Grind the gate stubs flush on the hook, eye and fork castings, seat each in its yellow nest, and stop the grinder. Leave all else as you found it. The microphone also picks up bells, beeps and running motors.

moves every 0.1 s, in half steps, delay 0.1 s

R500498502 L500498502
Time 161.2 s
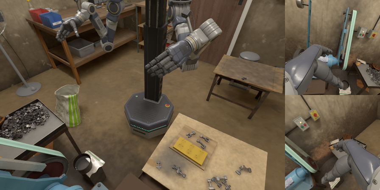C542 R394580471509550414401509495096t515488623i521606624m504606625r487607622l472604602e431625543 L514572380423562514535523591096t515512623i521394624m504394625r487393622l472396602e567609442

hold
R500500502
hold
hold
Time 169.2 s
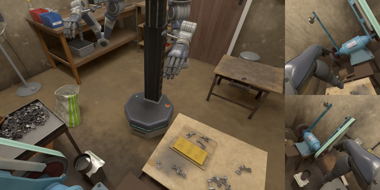C542 R406584475504588452498452412096t515488623i521606624m504606625r487607622l472604602e423619552 L533596397482591462538542582096t515512623i521394624m504394625r487393622l472396602e565627474

hold
hold
hold
hold
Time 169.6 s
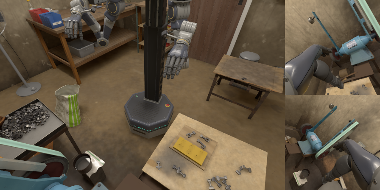C542 R407584476502588453505453412096t515488623i521606624m504606625r487607622l472604602e421618552 L533596397482591462538542582096t515512623i521394624m504394625r487393622l472396602e565627474

hold
R503498504 L503498504
hold
hold
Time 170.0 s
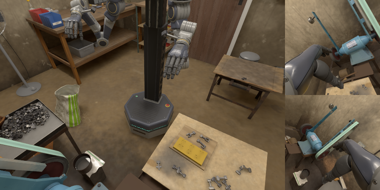C542 R407584476503588453505453412096t515488623i521606624m504606625r487607622l472604602e421618552 L533596397482591462538542582096t515512623i521394624m504394625r487393622l472396602e565627474

hold
hold
B500499501
B502497506
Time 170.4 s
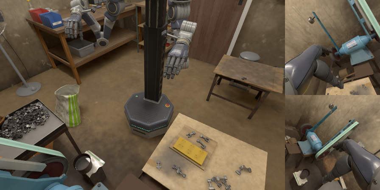C542 R407584476503588453505453412096t515488623i521606624m504606625r487607622l472604602e421618552 L534596397482591462538542582096t515512623i521394624m504394625r487393622l472396602e565627474

B506494515
B509491524
B512488532
B516484540
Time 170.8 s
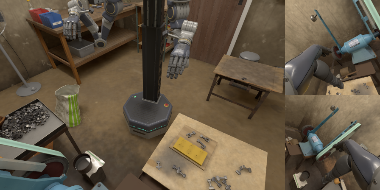C542 R407583469505588453509453412096t515488623i521606624m504606625r487607622l472604602e418618547 L537596397484591461534542584096t515512623i521394624m504394625r487393622l472396602e565627475

B519481548
B521479555
B523477561
B526475567
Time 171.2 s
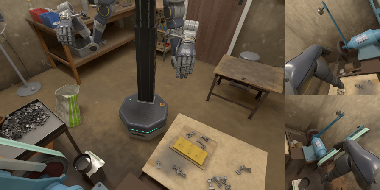C542 R406584449512588455522453415096t515488623i521606624m504606625r487607622l472604602e406618529 L546596397490591459521542588096t515512623i521394624m504394625r487393622l472396602e562627478

B528473572
B530471575
B531470578
B532470580
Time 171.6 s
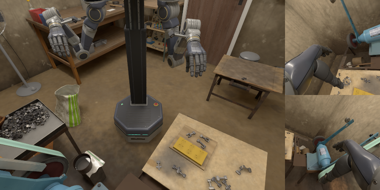C542 R412583420522588458541453422096t515488623i521606624m504606625r487607622l472604602e394618499 L559596400499591458501542591096t515512623i521394624m504394625r487393622l472396602e557627483

B532470582
B532470582
B532470581
B532470579
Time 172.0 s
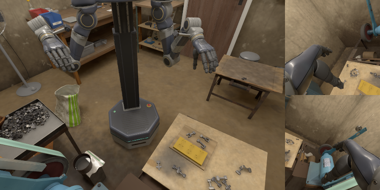C542 R425584389531588465559453434096t515488623i521606624m504606625r487607622l472604602e389618463 L573596407510591459478542588096t515512623i521394624m504394625r487393622l472396602e551627487

B530471576
B528473572
B526475567
B524477562
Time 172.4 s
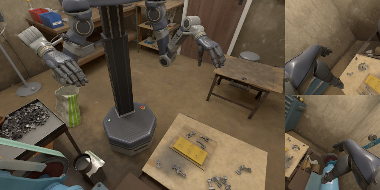C542 R444584365539588473572453449096t515488623i521606624m504606625r487607622l472604602e392618428 L584596416519591462459542581096t515512623i521394624m504394625r487393622l472396602e544627488

B522479556
B519481550
B516483542
B513486534
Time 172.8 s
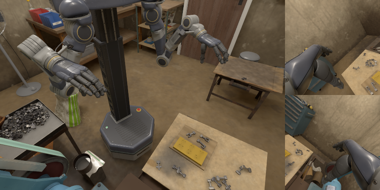C542 R461584351542588480580453462096t515488623i521606624m504606625r487607622l472604602e400618403 L591596424525591466446542573096t515512623i521394624m504394625r487393622l472396602e539627489

B510490526
B506494517
B503497508
hold
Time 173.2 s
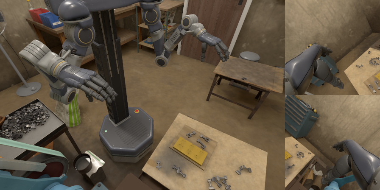C542 R468584346544588483582453467096t515488623i521606624m504606625r487607622l472604602e405618391 L593596427527591468441542569096t515512623i521394624m504394625r487393622l472396602e537627489

hold
hold
L500500500
hold
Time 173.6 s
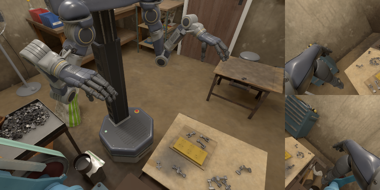C542 R468583346544588483582453467096t515488623i521606624m504606625r487607622l472604602e405618391 L593596428527591468441542569096t515512623i521394624m504394625r487393622l472396602e537627489

hold
hold
hold
R498502502 L498502502
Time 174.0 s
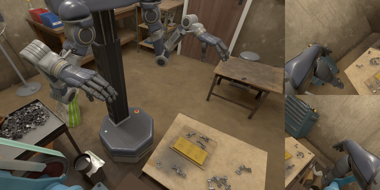C542 R468584346544588483582453467096t515488623i521606624m504606625r487607622l472604602e405618391 L593596428527591468441542569096t515512623i521394624m504394625r487393622l472396602e537627489

R498510502e500510500 L498510502e500510500
R500516502e500518498 L500518502e504518499
R500522502e499524496 L500524502e504526499
R498528502e500530498 L498528502e502530500
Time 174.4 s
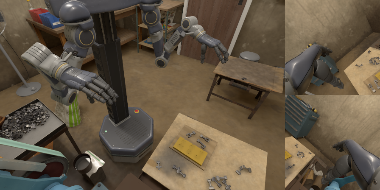C542 R468586346544588483582453467096t515488623i521606624m504606625r487607622l472604602e405620391 L593598428527591468441542569096t515512623i521394624m504394625r487393622l472396602e536629489

R498536502e500538500 L498536502e502538500
R498542502e500542502 L498542502e498542500
R500548502e503546506 L500548502e492544500
R500550502e506548509 L500550502e488544500
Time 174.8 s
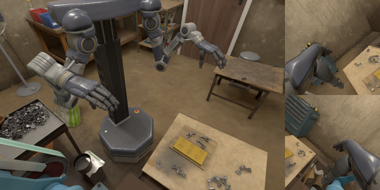C542 R468594346544588483582453467096t515488623i521606624m504606625r487607622l472604602e405628391 L593606428527591468441542569096t515512623i521394624m504394625r487393622l472396602e536637489

R498546502e505546505 L498548502e492544500
R498540502e500542500 L498542502e500542500
R498538502e499540496 L498538500e504540499
R498540500e500540498 L500538500e504540499
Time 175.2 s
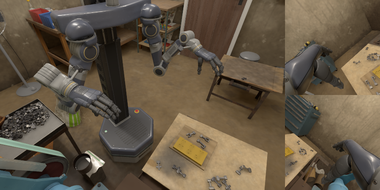C542 R468605346544588483582453467096t515488623i521606624m504606625r487607622l472604602e406639392 L593618428527591468441542569096t515512623i521394624m504394625r487393622l472396602e534647489

R500542500e500542500 L500540502e502540500
R500542502e500542500 L498542502e500542500
R498542502e500542500 L498542502e498542500
R498540502e500540500 L498540502e502540500
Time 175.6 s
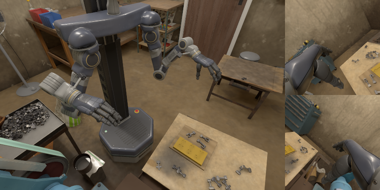C542 R469614346544588483582453467096t515488623i521606624m504606625r487607622l472604602e406648392 L593626428527591468441542569096t515512623i521394624m504394625r487393622l472396602e534656489

R498538502e499538496 L500538502e504540499
R500540502e500540498 L500540502e502542500
R500540502e500540498 L498540502e502542500
R498542502e500542500 L498542502e498542500
